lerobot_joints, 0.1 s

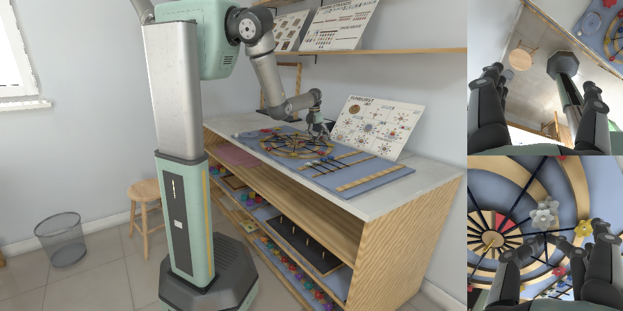R joints 18 9 9 79 -10 -95 74, 564 -373 868, 1 -11 -99, 26 -96 11, 0, tips 0 -10 145, 23 79 145, 0 8 146, -23 78 145. L joints 161 52 -139 121 -84 39 -127, 411 330 1315, 0 0 -100, 0 -100 0, 126, tips 0 76 145, 23 -74 147, 0 -74 147, -23 -74 147. Torso joints 889. Base. Camera -792 -690 1308, 78 50 -38, 53 -85 -2
{"right_j1.pos": 17.7, "right_j2.pos": 8.5, "right_j3.pos": 9.0, "right_j4.pos": 78.6, "right_j5.pos": -10.4, "right_j6.pos": -95.4, "right_j7.pos": 74.2, "right_grip.pos": 0, "right_thumb_x.pos": 0.0, "right_thumb_y.pos": -10.0, "right_thumb_z.pos": 144.6, "right_index_x.pos": 23.0, "right_index_y.pos": 79.3, "right_index_z.pos": 144.8, "right_middle_x.pos": 0.0, "right_middle_y.pos": 8.0, "right_middle_z.pos": 146.5, "right_ring_x.pos": -23.0, "right_ring_y.pos": 77.9, "right_ring_z.pos": 145.1, "left_j1.pos": 161.4, "left_j2.pos": 52.0, "left_j3.pos": -138.8, "left_j4.pos": 121.1, "left_j5.pos": -83.6, "left_j6.pos": 39.0, "left_j7.pos": -126.7, "left_grip.pos": 100, "left_thumb_x.pos": 0.0, "left_thumb_y.pos": 75.7, "left_thumb_z.pos": 144.9, "left_index_x.pos": 23.0, "left_index_y.pos": -74.0, "left_index_z.pos": 146.6, "left_middle_x.pos": 0.0, "left_middle_y.pos": -74.0, "left_middle_z.pos": 146.6, "left_ring_x.pos": -23.0, "left_ring_y.pos": -74.0, "left_ring_z.pos": 146.6, "t1.pos": 888.8, "forward.pos": 0.0, "left.pos": 0.0, "turn_left.pos": 0.0}

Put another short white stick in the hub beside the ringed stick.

{"right_j1.pos": 23.8, "right_j2.pos": 7.2, "right_j3.pos": 0.1, "right_j4.pos": 70.2, "right_j5.pos": -1.5, "right_j6.pos": -94.0, "right_j7.pos": 86.0, "right_grip.pos": 0, "right_thumb_x.pos": 0.0, "right_thumb_y.pos": -3.2, "right_thumb_z.pos": 141.7, "right_index_x.pos": 23.0, "right_index_y.pos": 78.9, "right_index_z.pos": 145.0, "right_middle_x.pos": 0.0, "right_middle_y.pos": -2.2, "right_middle_z.pos": 141.9, "right_ring_x.pos": -23.0, "right_ring_y.pos": 78.5, "right_ring_z.pos": 144.4, "left_j1.pos": 161.4, "left_j2.pos": 52.0, "left_j3.pos": -138.8, "left_j4.pos": 121.1, "left_j5.pos": -83.7, "left_j6.pos": 39.0, "left_j7.pos": -126.7, "left_grip.pos": 100, "left_thumb_x.pos": 0.0, "left_thumb_y.pos": 75.7, "left_thumb_z.pos": 144.9, "left_index_x.pos": 23.0, "left_index_y.pos": -74.0, "left_index_z.pos": 146.6, "left_middle_x.pos": 0.0, "left_middle_y.pos": -74.0, "left_middle_z.pos": 146.6, "left_ring_x.pos": -23.0, "left_ring_y.pos": -74.0, "left_ring_z.pos": 146.6, "t1.pos": 888.8, "forward.pos": 0.2, "left.pos": 0.0, "turn_left.pos": 0.0}
